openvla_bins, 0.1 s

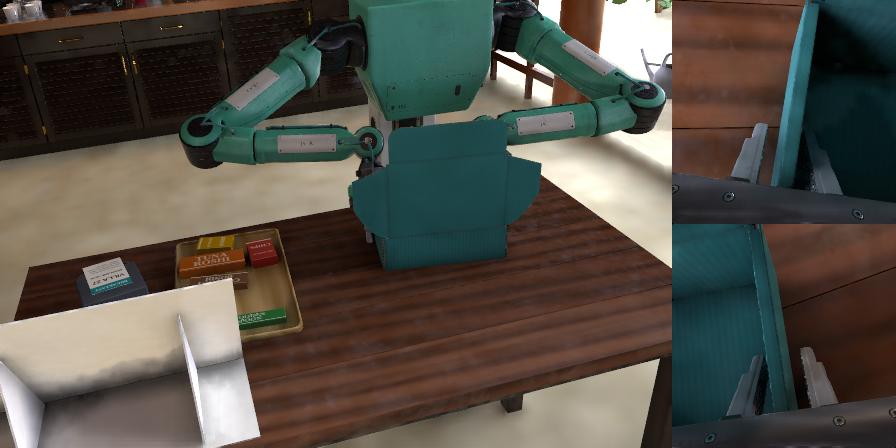R 95 28 1436, 11 99 -1, -99 11 -4, 32. L 349 3 1448, 11 99 -1, -99 11 -4, 32. Base. Camera 749, -7 -88 -48

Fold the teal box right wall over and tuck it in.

127 119 123 128 128 128 74 127 119 123 128 128 128 74 128 128 128
